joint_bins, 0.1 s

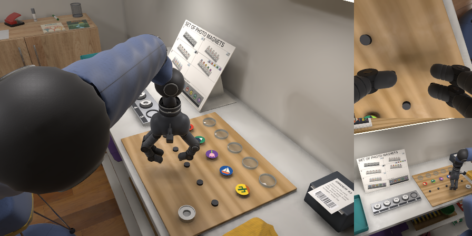R joints 147 45 -132 125 -71 32 10, 602 -285 72, 1 2 -100, -87 48 0, 44, tips 0 -34 159, 15 33 160, -15 33 160. Torso joints 373. Base. Camera 338 -868 672, 36 74 -57, 90 -44 0

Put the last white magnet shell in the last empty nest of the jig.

133 135 123 127 123 128 119 74 128 128 128 128 128 128 128 128 128 127 128 128 128
